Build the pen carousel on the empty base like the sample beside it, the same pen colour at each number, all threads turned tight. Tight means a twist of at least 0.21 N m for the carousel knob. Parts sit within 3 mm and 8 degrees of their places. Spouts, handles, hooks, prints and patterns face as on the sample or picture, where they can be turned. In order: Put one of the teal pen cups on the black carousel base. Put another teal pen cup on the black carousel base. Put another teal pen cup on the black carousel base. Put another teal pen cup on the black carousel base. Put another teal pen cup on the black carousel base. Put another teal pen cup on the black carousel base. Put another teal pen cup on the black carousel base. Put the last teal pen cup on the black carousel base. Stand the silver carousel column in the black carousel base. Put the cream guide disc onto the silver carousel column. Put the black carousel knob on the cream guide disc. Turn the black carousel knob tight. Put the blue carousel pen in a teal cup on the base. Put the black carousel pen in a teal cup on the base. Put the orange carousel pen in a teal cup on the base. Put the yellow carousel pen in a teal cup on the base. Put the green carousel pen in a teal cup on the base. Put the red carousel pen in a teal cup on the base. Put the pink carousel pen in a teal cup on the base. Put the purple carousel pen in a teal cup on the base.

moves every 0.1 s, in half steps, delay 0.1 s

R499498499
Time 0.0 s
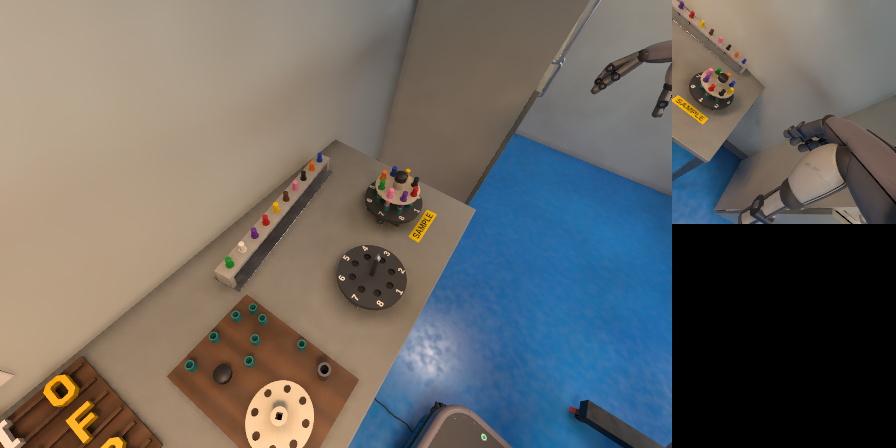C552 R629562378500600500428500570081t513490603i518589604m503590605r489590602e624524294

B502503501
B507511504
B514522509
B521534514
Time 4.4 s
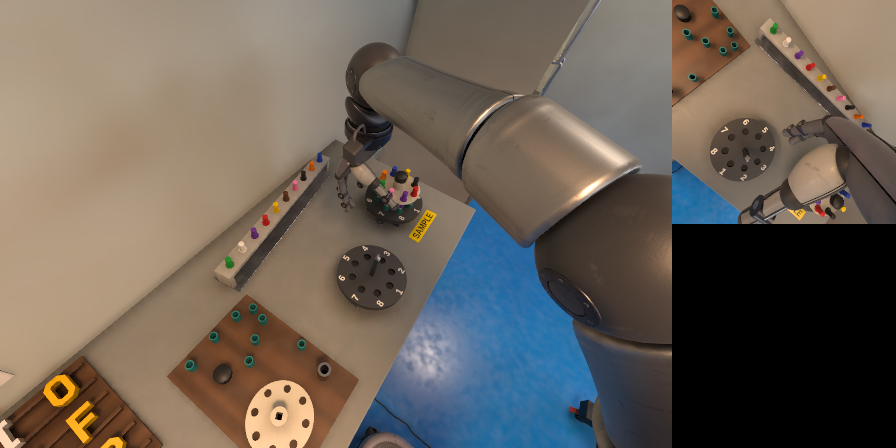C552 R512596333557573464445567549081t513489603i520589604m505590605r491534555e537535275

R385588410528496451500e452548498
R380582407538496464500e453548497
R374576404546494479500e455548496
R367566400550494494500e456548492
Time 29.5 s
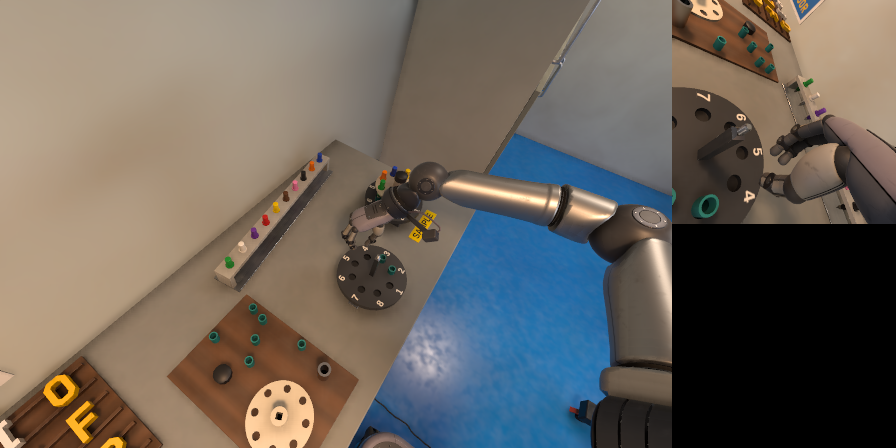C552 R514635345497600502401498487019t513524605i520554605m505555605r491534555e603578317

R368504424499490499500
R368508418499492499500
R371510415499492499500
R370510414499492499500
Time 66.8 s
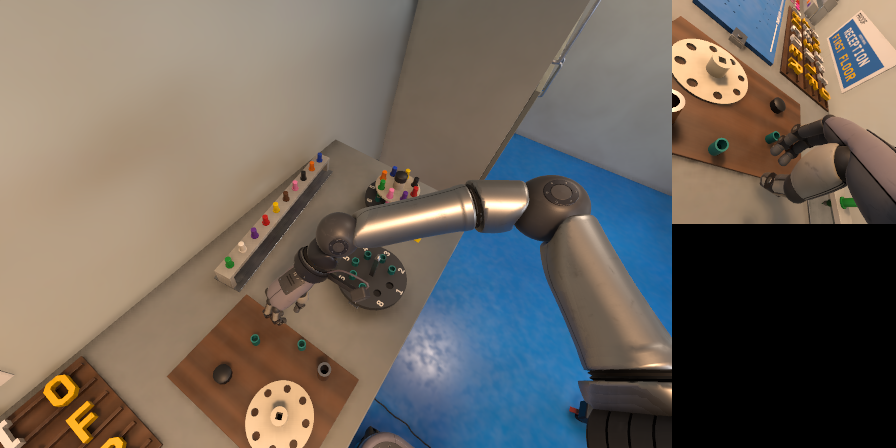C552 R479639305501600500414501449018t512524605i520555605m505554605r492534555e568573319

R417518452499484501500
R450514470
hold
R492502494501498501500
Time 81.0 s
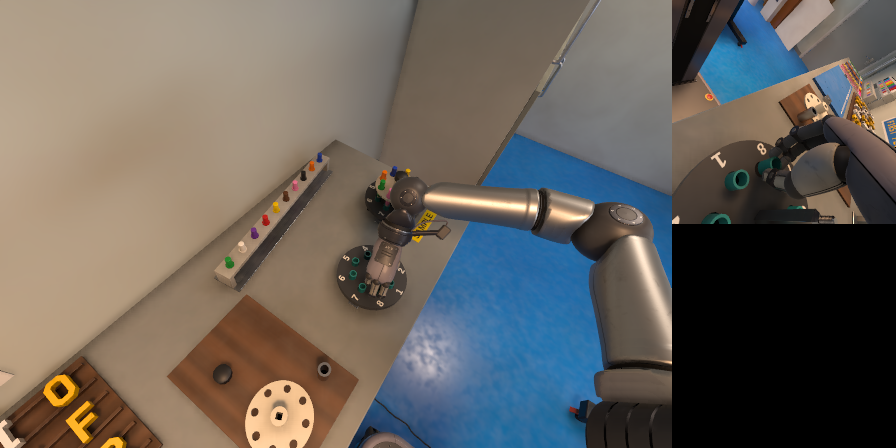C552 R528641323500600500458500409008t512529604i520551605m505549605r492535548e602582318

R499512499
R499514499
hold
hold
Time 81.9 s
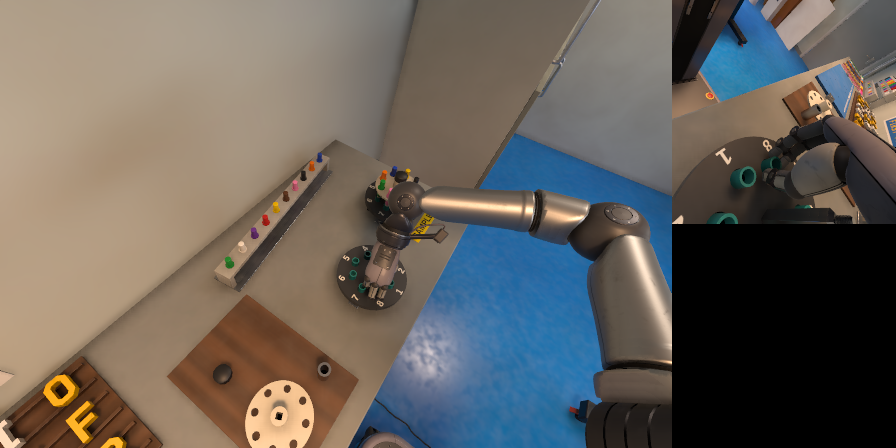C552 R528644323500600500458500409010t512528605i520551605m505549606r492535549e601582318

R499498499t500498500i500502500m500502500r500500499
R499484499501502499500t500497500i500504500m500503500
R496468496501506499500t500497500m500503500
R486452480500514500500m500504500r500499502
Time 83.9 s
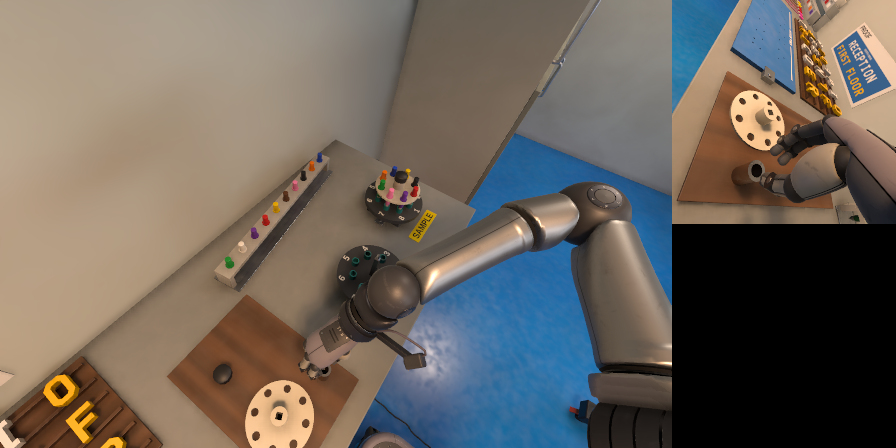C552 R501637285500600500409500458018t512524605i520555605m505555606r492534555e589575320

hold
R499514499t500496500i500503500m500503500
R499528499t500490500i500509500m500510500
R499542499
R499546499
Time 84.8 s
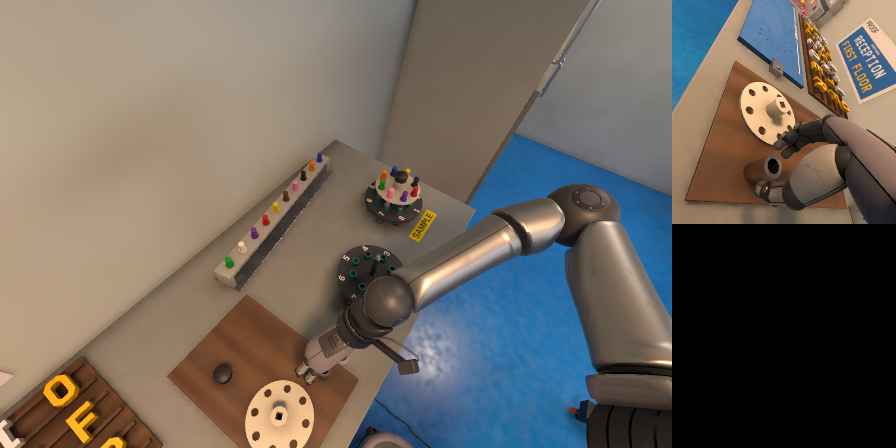C552 R501646284500600500409500458037t512514605i520564605m505565606r492534555e586577321

hold
hold
hold
R499502499t500506500i500495500m500494500
hold
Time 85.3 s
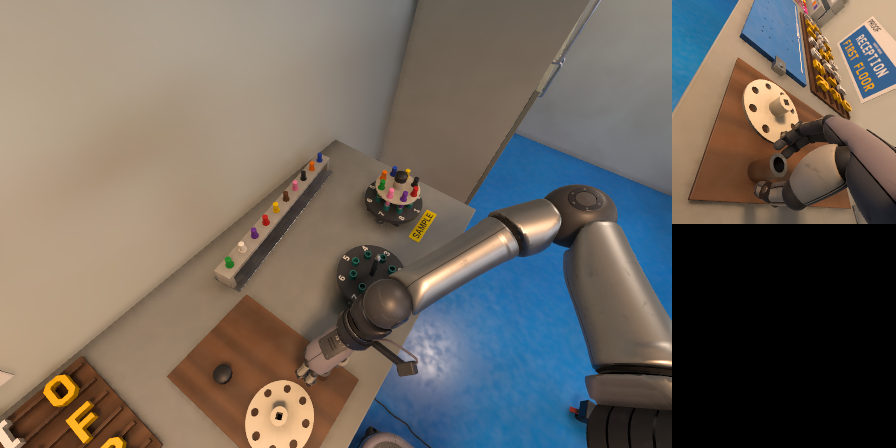C552 R501647284500600500409500458037t512514605i520564605m505565606r492534555e586577321

R499504499t500506500i500495500m500494500
Rt500505500i500495500m500494500
Rt500505500i500495500m500494500
Rt500505500i500495500m500494500
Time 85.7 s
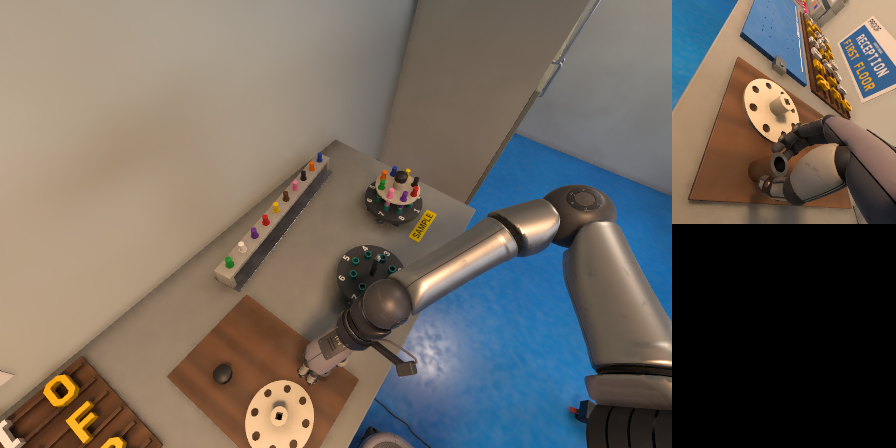C552 R501647285500600500409500458022t512522605i520557605m505556606r492534555e586577321

Rt500505500i500495500m500494500
R501494499t500503499i499499500m500498499
R503478503500502500500t501509497i499497499m500497498r500500499
R507456510t502514495i499495498m500495497r500500497
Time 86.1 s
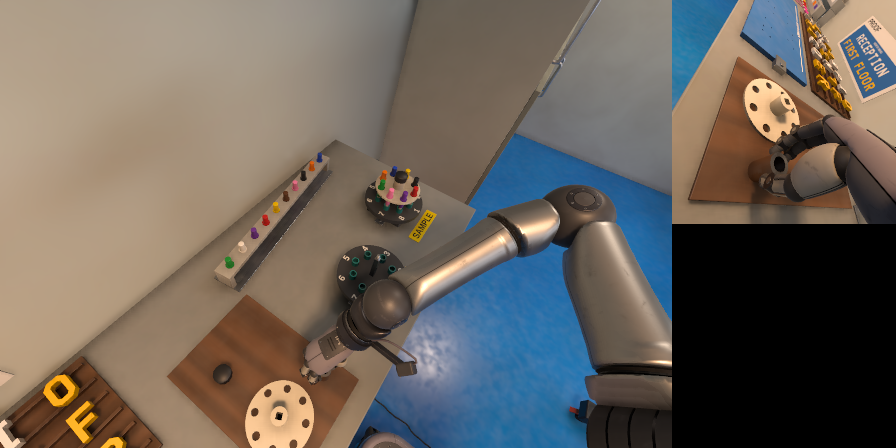C552 R501647285500600500409500458018t512523605i520554606m505553606r492534555e587577321

R517430536500506500500t502515495i499493498m499493497
R533412562500508500500t501514496i499492498m499492497
R548406589500510500500r500500498
R558408605500510500500r500500498
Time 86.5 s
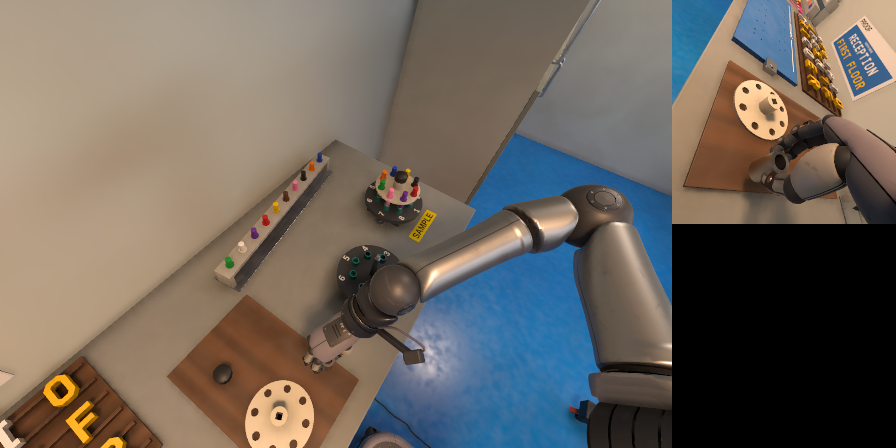C552 R504637291500600500408500461016t513525604i520555606m505552605r492534552e597576319

R561414615500512500500r500500498
R563420619500512500500
R564424624500512500500r500500498
R565428625500512500500
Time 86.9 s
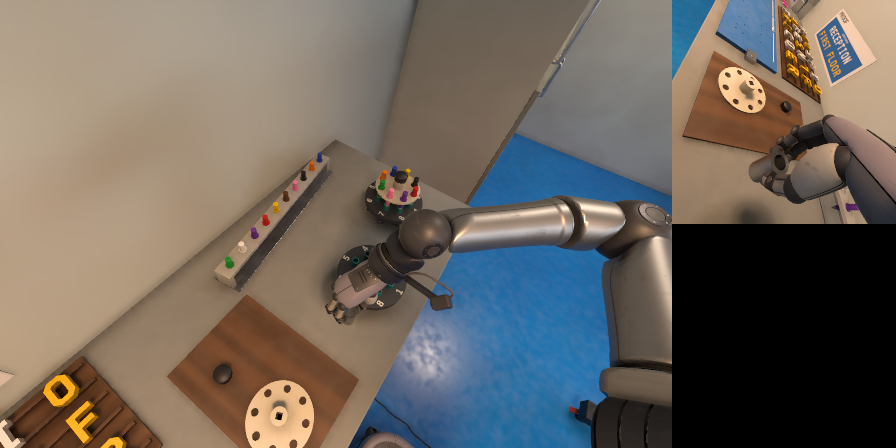C552 R515623311499600500406499467015t512525604i520554606m505552605r492534550e610580315

R564440624501510499500
R560454616501510499500r500501499
R548480592501508499500
R533502565
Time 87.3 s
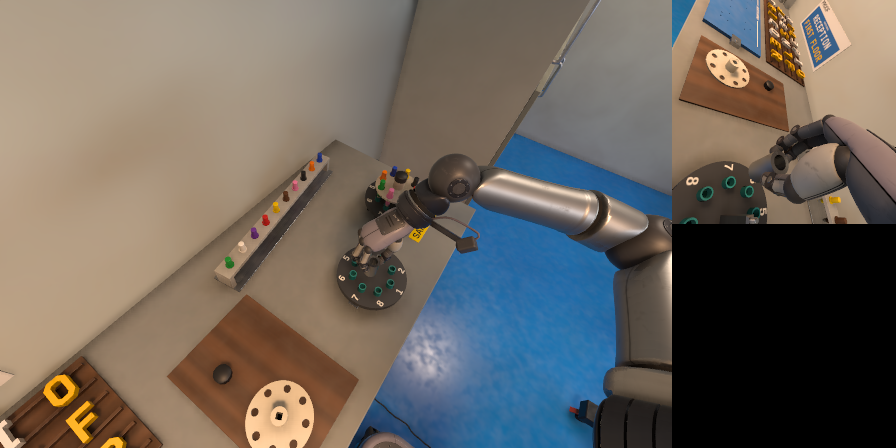C552 R524615329500600500404500472015t512525604i520554606m505552605r492535548e614583313

R520512536500504500500
Rm500494498r500501499
hold
hold
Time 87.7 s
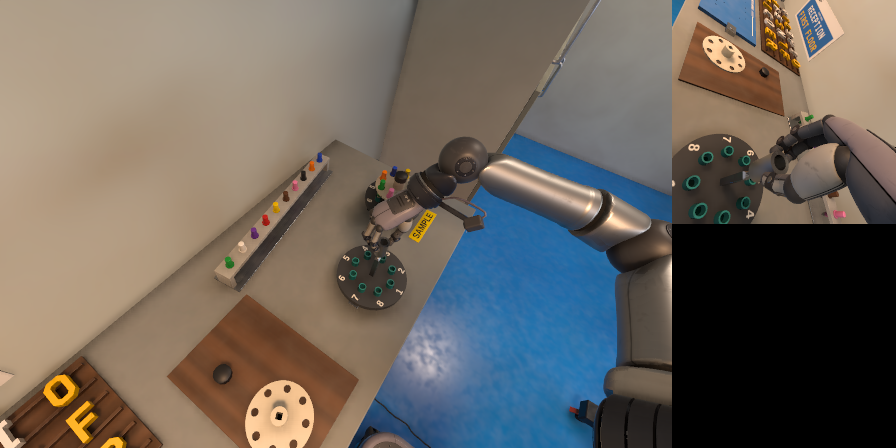C552 R527617334499600500403499474016t512525604i520554606m505552605r492535547e615584312

hold
R499504499496500501500
R497512500494500503500
R499520501493500504500
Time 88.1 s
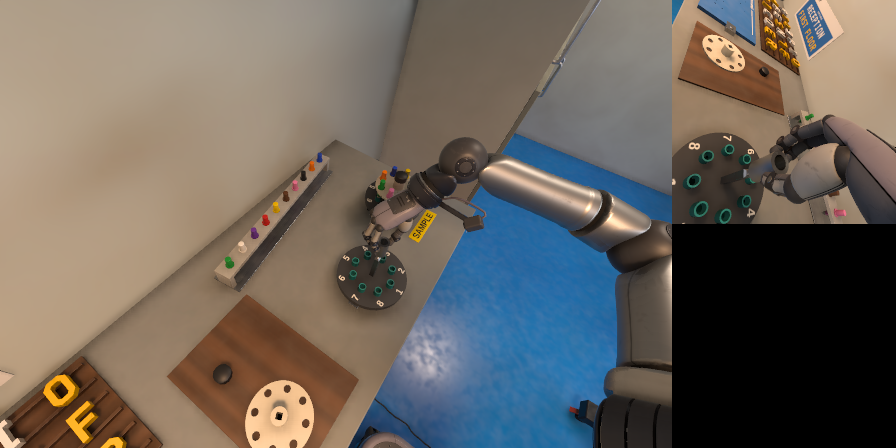C552 R527618334499600498403498474016t512525604i520554606m505552606r492536547e615584312

R500528500
R500534497
R500538497
R499548499
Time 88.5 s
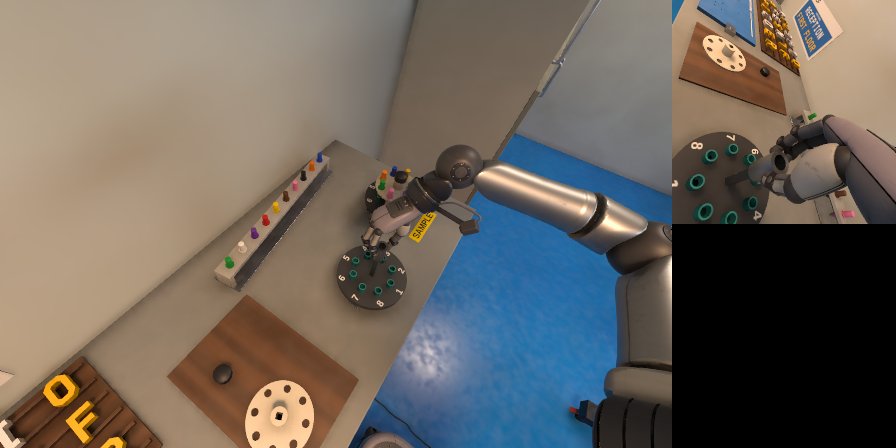C552 R527623334498600496404497474016t512525604i520554606m505552606r492536547e616585312

R499558499
R499570499
R499574499
R500566497
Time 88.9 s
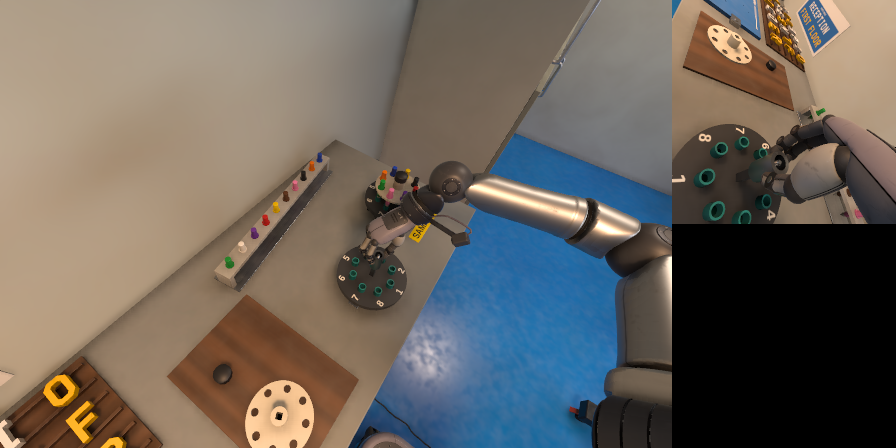C552 R527632334498600496404497474015t512525604i520554606m505552606r492536547e616585312

R500554497
R500534497
hold
hold
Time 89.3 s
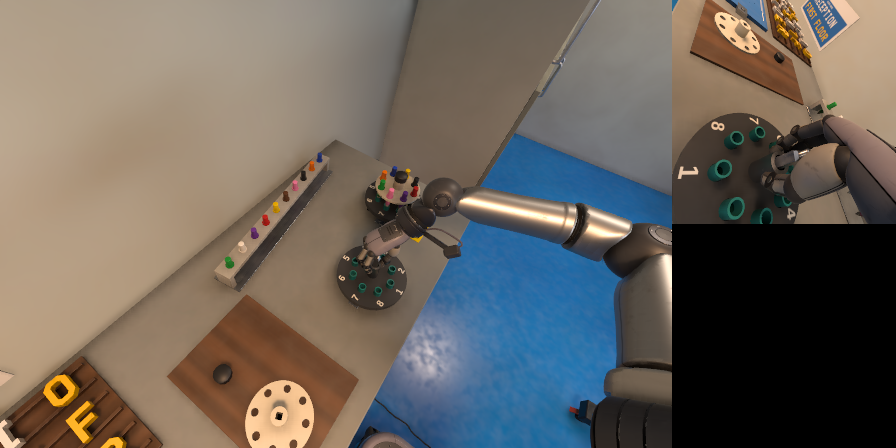C552 R527639334498600496403497474015t512525604i520554606m505552606r492536547e615586312

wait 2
R499500499t500507499i499496499m500497499
R499502499t500501500i500499500m500499500
Rt500499500i500502500m500502500
R499500499t500498500i500503500m500503500
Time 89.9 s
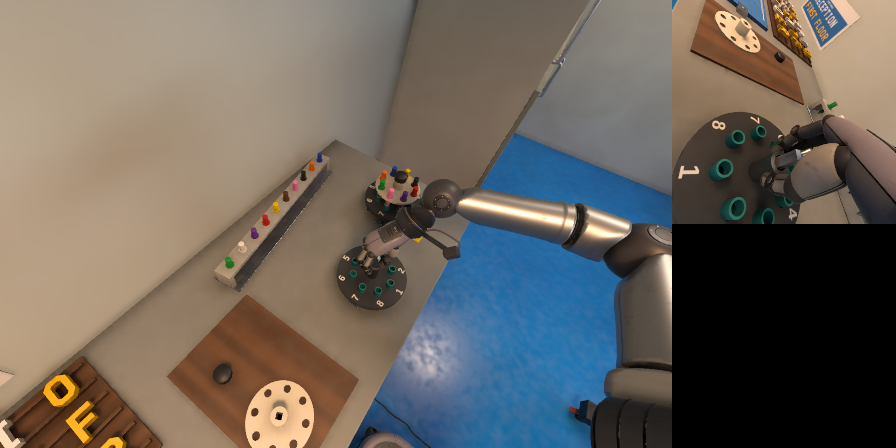C552 R527639334497600497403497474017t512524605i520555606m505553606r492536547e615586312

R499482499t500497500i500504500m500504500
R499458499t500494500i500505500m500507500r500499502
R497420497501502499500t501496500r500499504
R497392494r500498505
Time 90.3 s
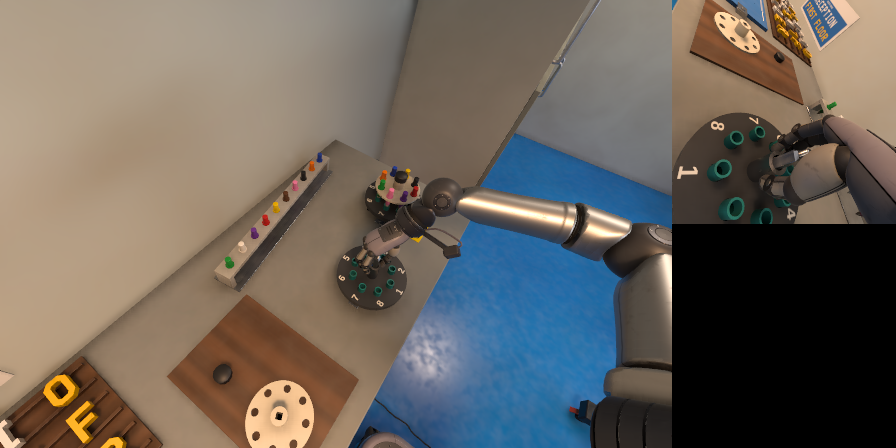C552 R527636334498600496404497474027t512519605i520560606m505559606r492535548e616586312

R489376483501504499500r500499505
R481378468501506499500r500499504
R465400445501506499500r500500503
R452430422501506499500i500499500
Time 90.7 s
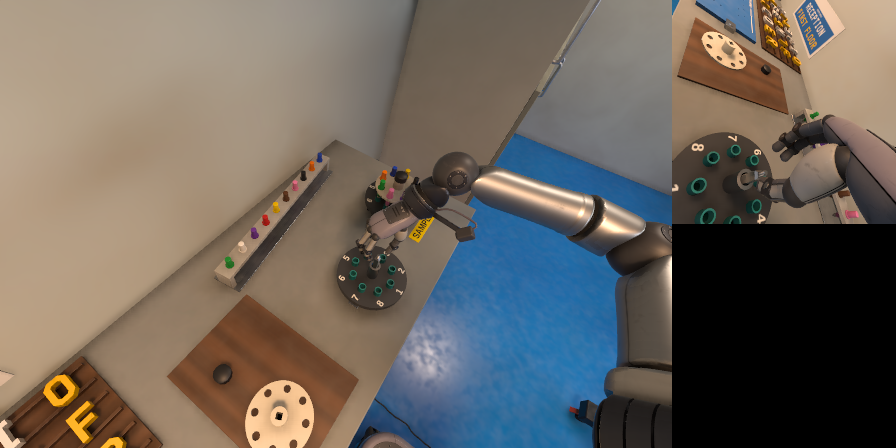C552 R525619332498600497403498476030t513518605i520561606m505561606r492534554e615583312

R437468400500506500500
R428502389500508500500
R424526382500508500500e456476520
R423542380501508499500
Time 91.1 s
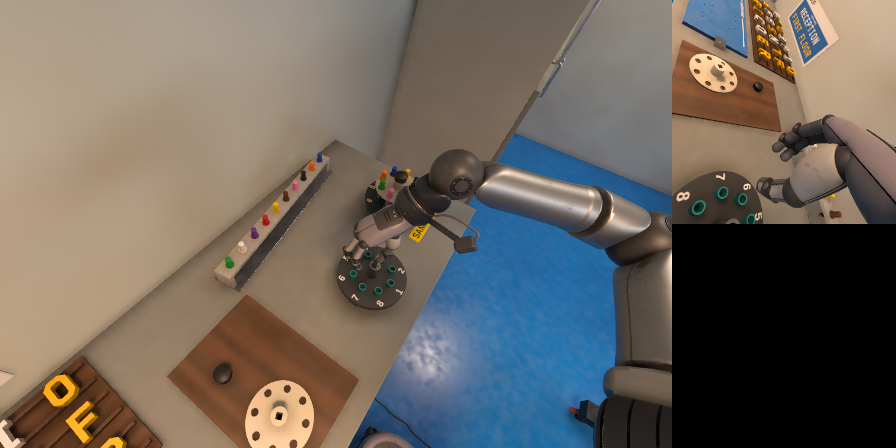C552 R516613317499600498402498480030t513518605i520560606m505561606r492534555e610579315

R423550380500508500500
R423554380500506500500
R426556380500506500500
R426556380500506500500
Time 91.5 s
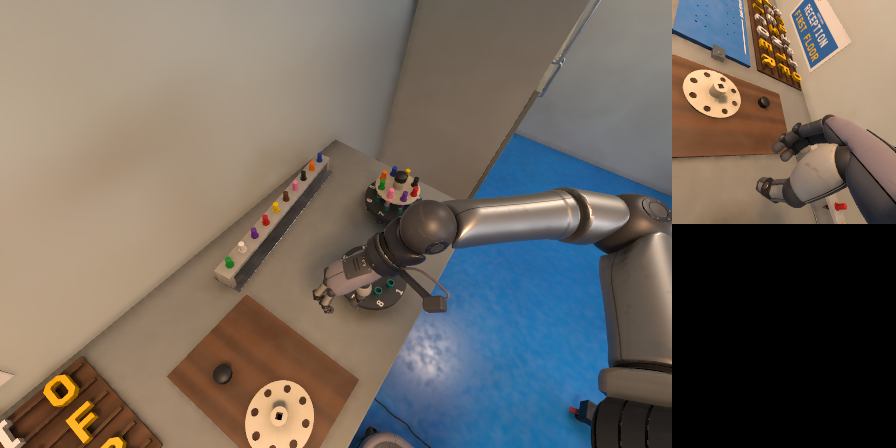C552 R503622298500600499401500484030t513518605i520560606m505561606r492534555e598574318

R426556380500508500500
R426556380500508500500e360472503
R426558383500508500500e356484495
R431558389500508500500e355502486
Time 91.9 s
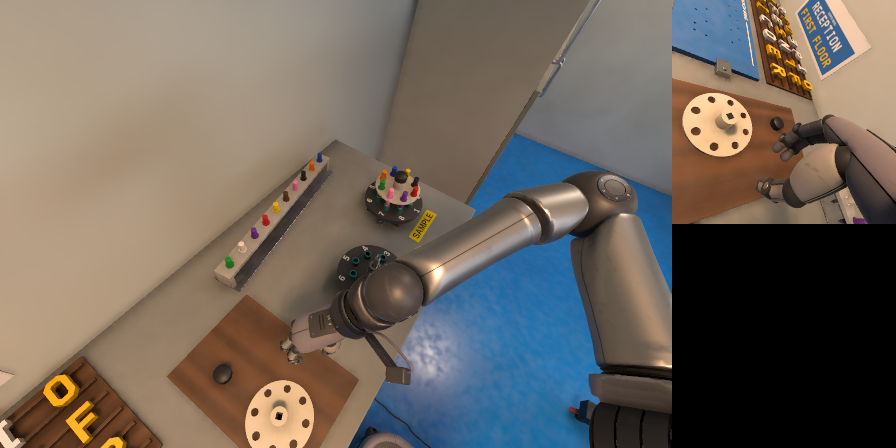C552 R493630282500600500401500488030t513518605i520560606m505561606r492534555e577568319

R442554409
R457546431501506501500
R476532457
hold
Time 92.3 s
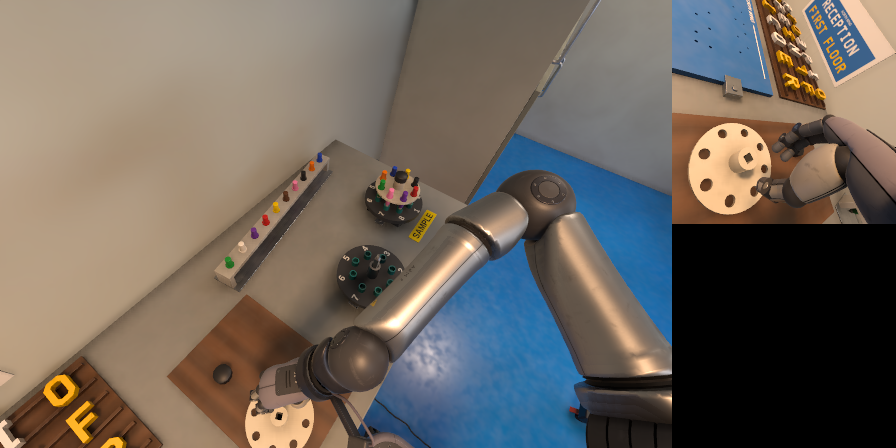C552 R484638269501600500400501491030t513518605i520560606m505561606r492534555e560570317

R496506490
hold
hold
hold
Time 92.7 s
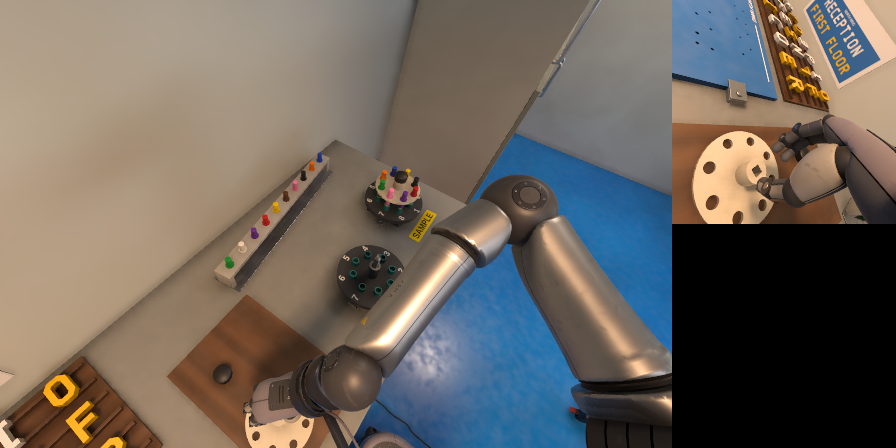C552 R483640267500600500400500492030t513518605i520560606m505561606r492534555e559570317

R499514499t500494500i500506500m501505500
R499528499
R500544497
R500548497
R500546497
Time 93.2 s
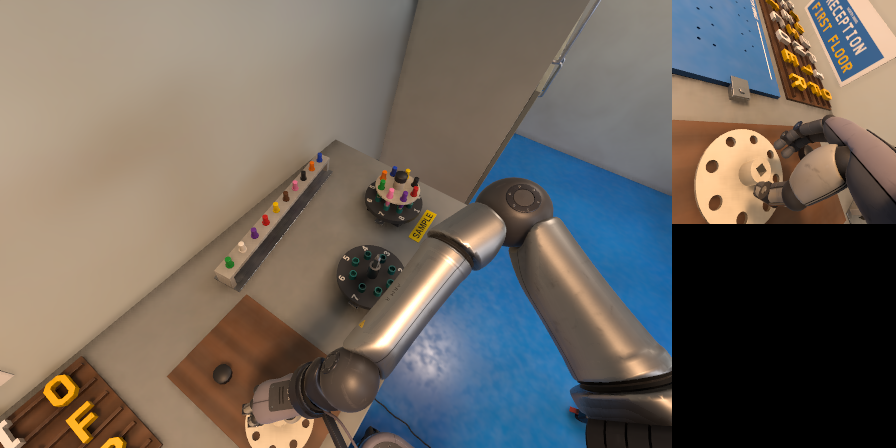C552 R483645267500600500400500492041t513513605i520566606m506566606r492534555e558573317

R501536499
R500522500
R500512497
hold
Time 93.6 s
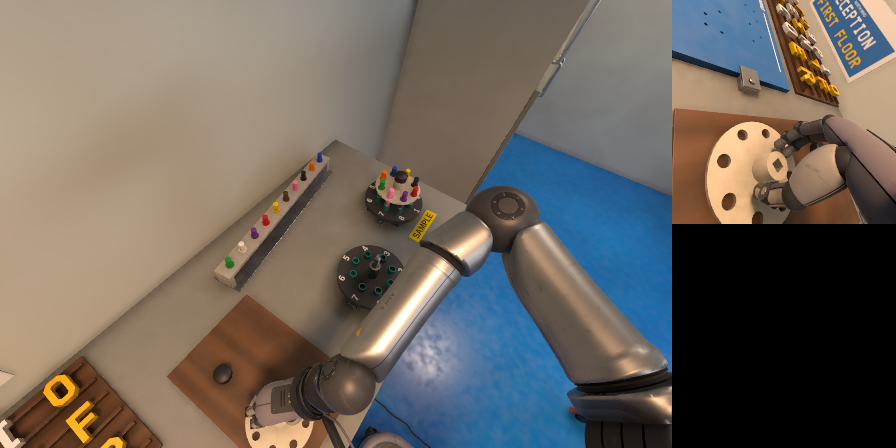C552 R483649267500600500400500492041t513513605i520566606m506566606r492534555e557576317

R500500497
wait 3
R500500497t500506500i500495500m500495500
R499502499t500507500i500494500m500494500
Ri500494500m500494500
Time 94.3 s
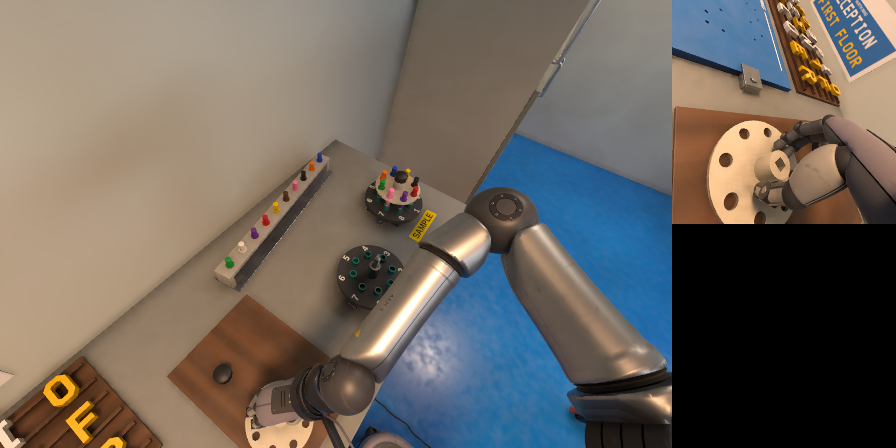C552 R483650267500600500400500492033t513517605i520562606m506562606r492534555e557576317

Rt500505500i500493500m500494500
Rt500504500i500493500m500494500
R500500497t500499500i500493500m500493500
Rt500501499i499498499m500498499
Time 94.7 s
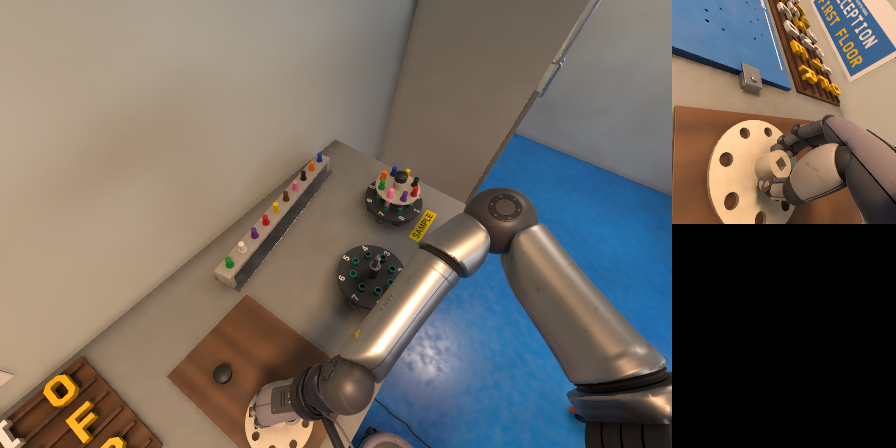C552 R483650267500600500400500492024t513519605i521556606m506556606r492534555e557576317

Rt501510498i499495499m499496498r500500499
Rt502520495i499493498m499494497r500500498
R501496499t502524493i498490497m499491496r500500497
R501480501500502500500i498489496
R505460509500504500500t502522493i498488496m500489496r500500498
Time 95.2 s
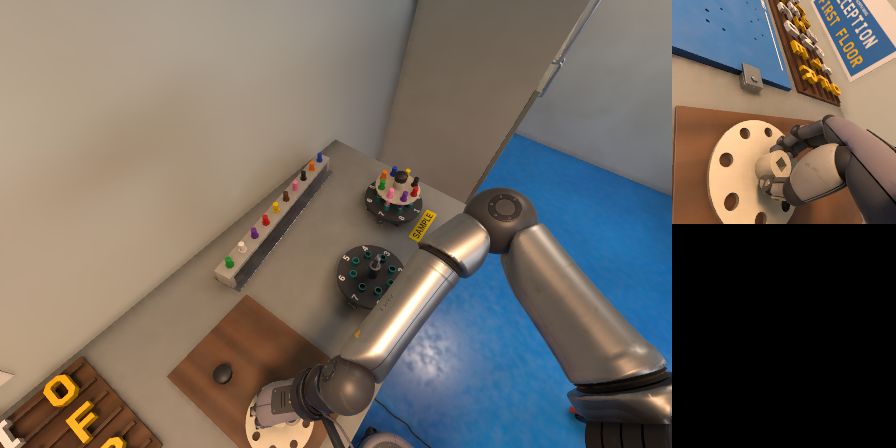C552 R483650267500600500400500492021t513522604i520555606m505555605r492534553e557576317

R522436532500508500500r500500498
R541424561500514500500r500500498
R560420587500518500500e622474519
R570424604500520500500r500500498
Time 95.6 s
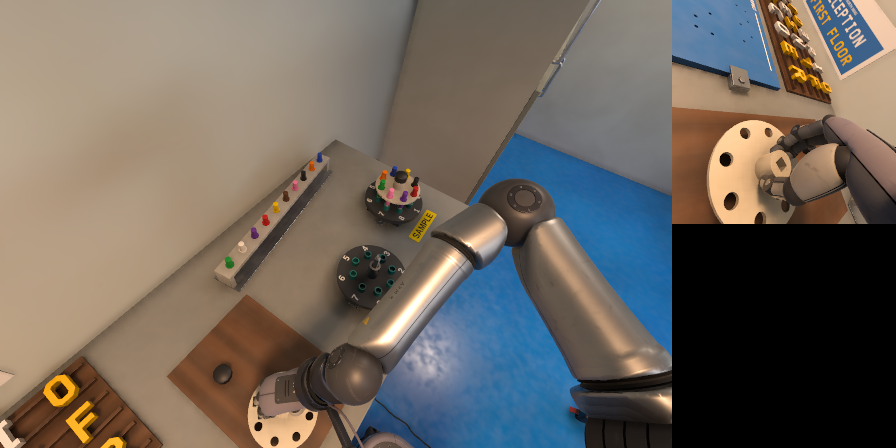C552 R486641273500600500400500496021t513521604i520555606m505555605r492534550e567571319

R577432611500522500500
R580438617500522500500
R581444619500522500500r500501498
R580446620500522500500
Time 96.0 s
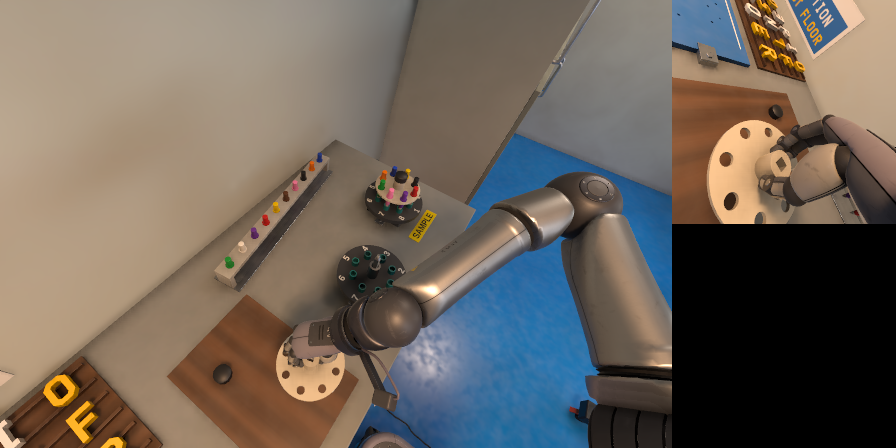C552 R498631290500600500400500508021t513521604i520555606m505555605r492534549e591572319

R580446620499522499500
R580446620499522499500
R581448621499522499500r500501500
R581452621501520499500
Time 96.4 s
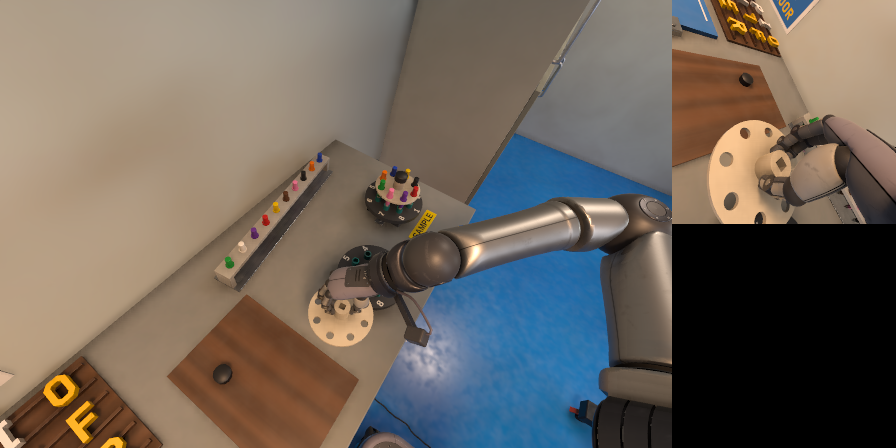C552 R510623309500600500402500520021t513521604i520555606m505555605r492535547e609579315

R580462620501520499500
R576474613501520499500
R559496590500516500500
R542514562500512500500
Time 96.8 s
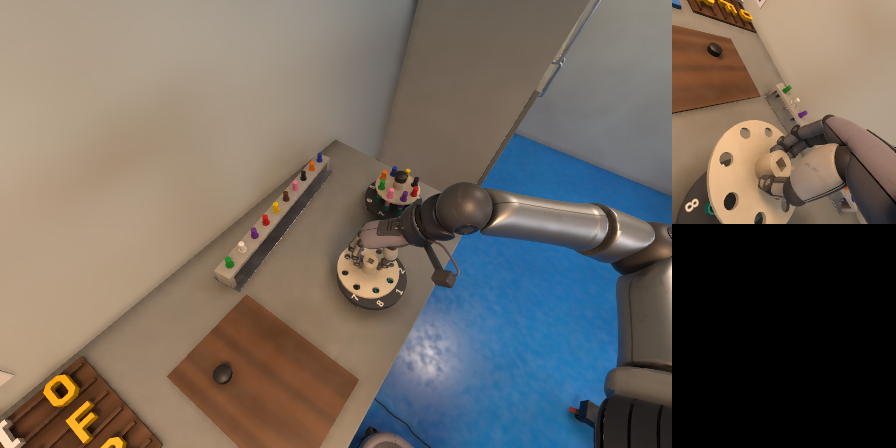C552 R523617327500600500405500530021t513521604i520555606m505555605r492536547e618587310

R523518533501508499500
hold
hold
hold
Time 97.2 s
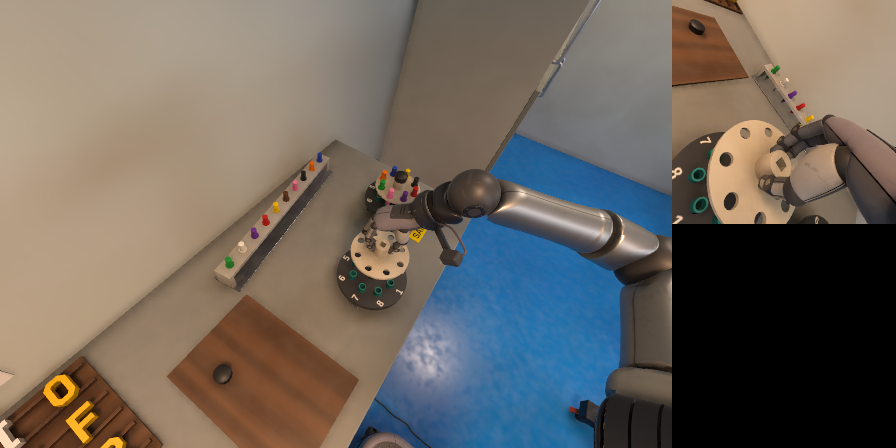C552 R527619334500600500406500534021t513521604i520555606m505555605r492536547e620589309

hold
R499504499
R497510500
R497520500500498500500
R497526500
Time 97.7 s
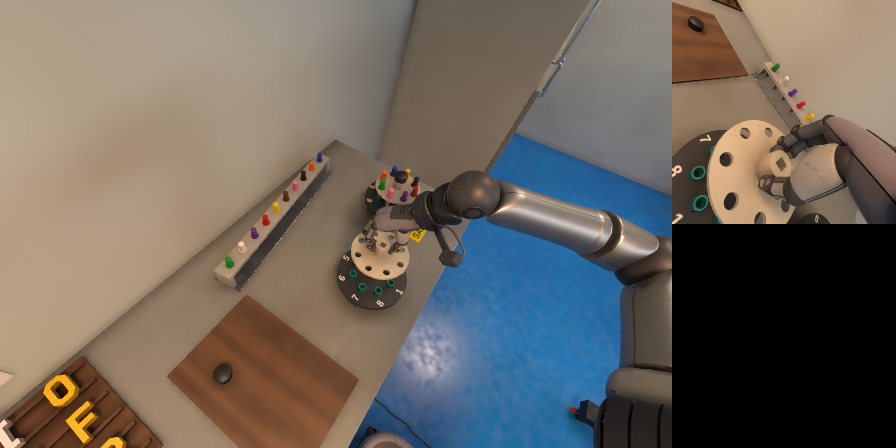C552 R527621334500600500406500534021t513521604i520555606m505555605r492536547e620589309

R499530499
R499532499
R499534499500496500500
R500536497500494500500
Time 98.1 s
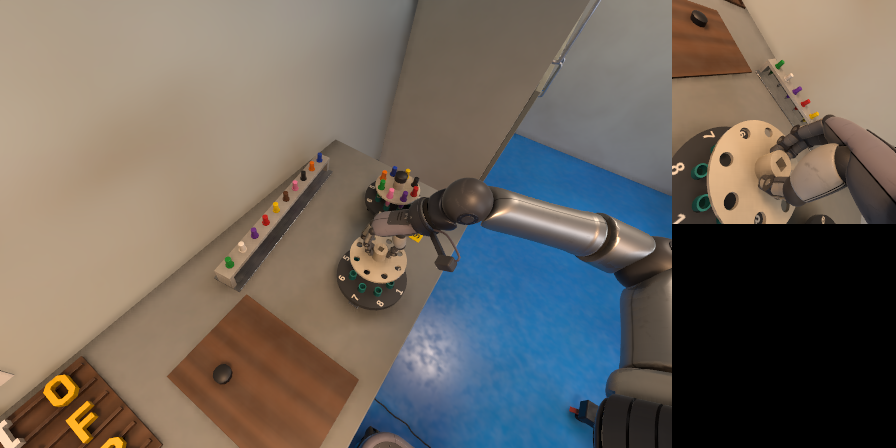C552 R527625334500600500406500533021t513521604i520555606m505555605r492536547e620589309

R499536499500494500500
R499532499
R499522499
hold
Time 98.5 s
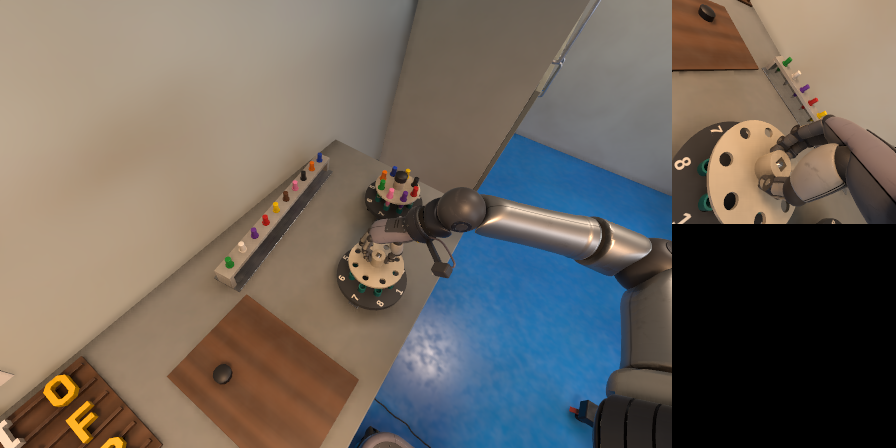C552 R527631334500600500405500531021t513521605i520555606m505555605r492536547e621590308

hold
hold
R499502499t501517495i499491497m500493497
Rt500506499i500497499m500497499
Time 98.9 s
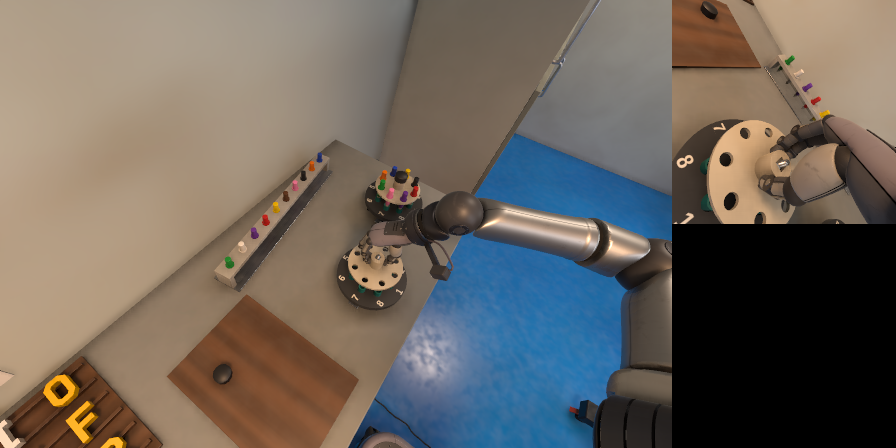C552 R527632334500600500405500531021t513521605i520555606m505555605r492536547e621590308

Rt500499500i500501500m500501500
R499500499t500498500i500502500m500502500
R499482499t500497500i499503500m500503500
R497462497500498500500t500496500i500504500m500504500
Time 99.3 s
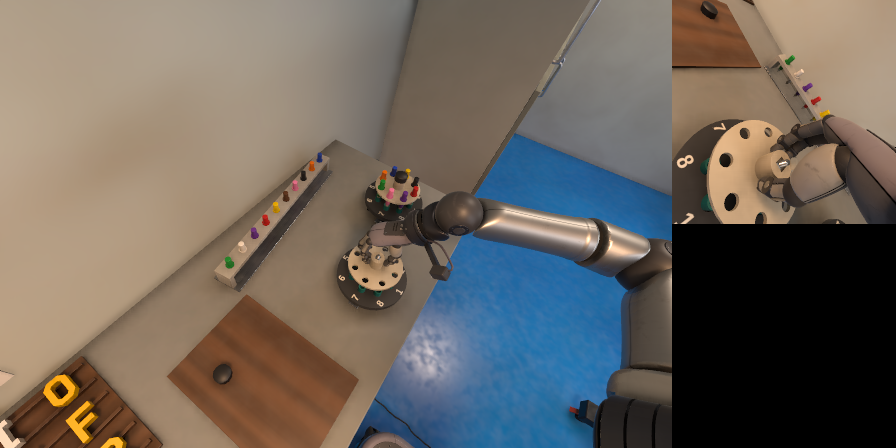C552 R527632334500600500405500531026t512519605i520557606m505557606r492536547e621590308

R488446490500492500500t500495500i500507500m500507500r500499504
R472446479500486500500t500497500i500505500m500505500r500498505
R443460460500476500500t500499500r500498505
R416478439500468500500r500499504
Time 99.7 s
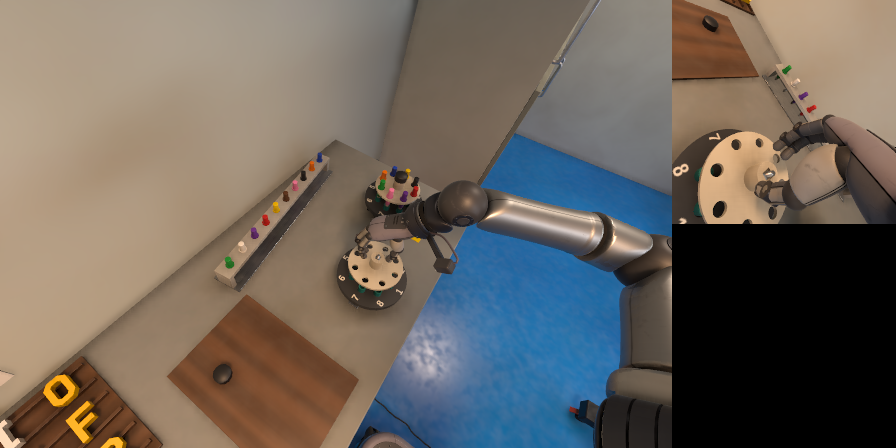C552 R523624332500600500403500525036t512515605i520563606m505563606r492534552e618587310

R393500424500462500500r500500503
R381516414500458500500e395436543
R378526411500458500500e384436537
R377532410500456500500r500500501e370448531
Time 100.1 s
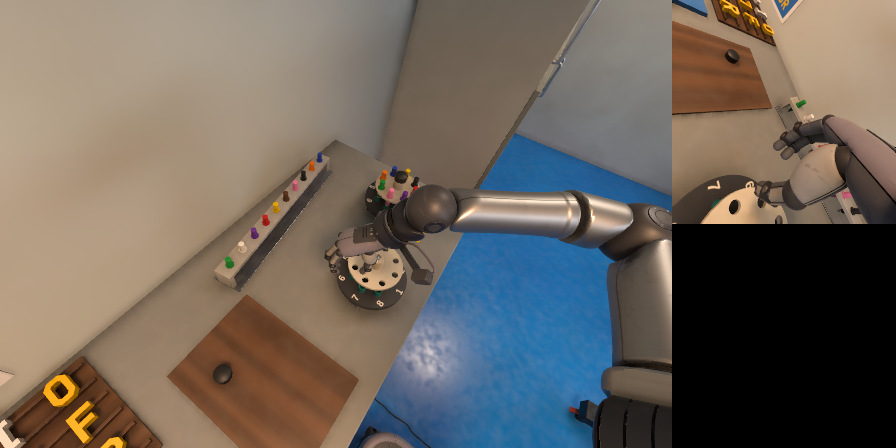C552 R507625320501600500400501504036t512515605i520563606m505563606r492534555e604577317

R377534410499456501500e365454523
R377534410499456501500e359468514
R377534410500456503500e353480504
R377534410500456503500e353498495
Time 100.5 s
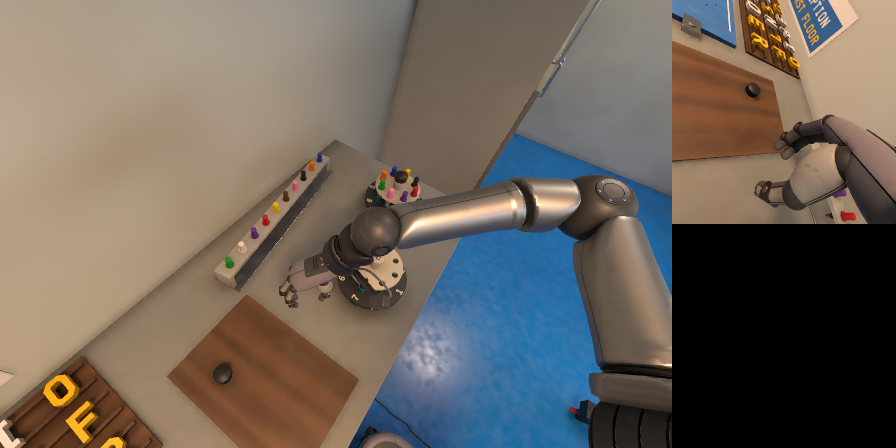C552 R488630307501600500402501481036t512515605i520563606m505563606r492534556e582570320

R377536410500456503500e356512487
R377536410500456500500e355528477
R380538410500458500500
R385540413500458500500
